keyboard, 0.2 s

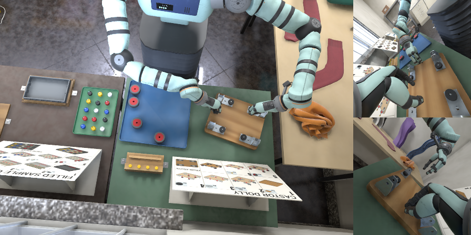R 236 1026 391, 24 97 -8, 91 -25 -32, 0, tips 12 34 104, 18 42 105, 4 41 105. L 393 949 354, 0 100 0, 99 0 13, 18, tips 13 -18 104, 13 -60 105, 5 -37 62. Base. Camera 1065, 6 94 32, 100 -6 0

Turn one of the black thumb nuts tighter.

R> d2 f3 s1 L> x1
